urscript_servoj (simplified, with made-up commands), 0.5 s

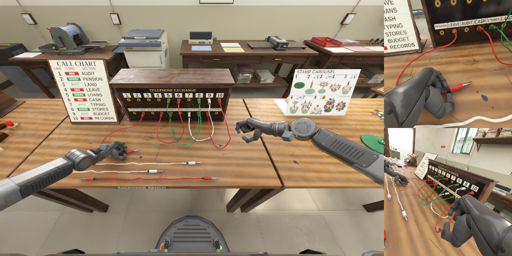R joints 48 70 -59 105 119 -33 -26, 454 -217 157, 1 52 -85, 77 54 34, 7, tips 17 31 106, 18 63 108, 7 44 74, -10 41 66, -21 39 60. L joints 29 72 -59 95 64 -17 51, 459 360 -4, 11 -49 -86, -97 -23 0, 6, tips 18 -32 106, 18 -62 107, 6 -43 74, -10 -40 66, -22 -39 59. Torso joints 320. Base. Head 0 46. Camera 82 0 611, 68 0 -73, 0 -100 0
right: servoj([0.8350, 1.2295, -1.0286, 1.8338, 2.0844, -0.5682, -0.4589])
right: rq_move(235)
right: set_thumb([0.017, 0.031, 0.106])
right: set_index([0.018, 0.063, 0.108])
right: set_middle([0.007, 0.044, 0.074])
right: set_ring([-0.010, 0.041, 0.066])
right: set_little([-0.021, 0.039, 0.060])
left: servoj([0.5065, 1.2599, -1.0282, 1.6587, 1.1134, -0.2915, 0.8922])
left: rq_move(240)
left: set_thumb([0.018, -0.032, 0.106])
left: set_index([0.018, -0.062, 0.107])
left: set_middle([0.006, -0.043, 0.074])
left: set_ring([-0.010, -0.040, 0.066])
left: set_little([-0.022, -0.039, 0.059])
set_torso([0.320])
set_base([0.000, 0.000, 0.0000])
set_head([0.0011, 0.7999])

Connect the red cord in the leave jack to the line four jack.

right: servoj([0.8357, 1.2289, -1.0288, 1.8337, 2.0835, -0.5685, -0.4576])
right: rq_move(234)
left: servoj([0.5047, 1.2577, -1.0305, 1.6556, 1.1139, -0.2906, 0.8901])
left: rq_move(255)
left: set_thumb([0.018, -0.036, 0.106])
left: set_index([0.019, -0.053, 0.107])
left: set_middle([0.006, -0.043, 0.073])
left: set_little([-0.021, -0.039, 0.059])
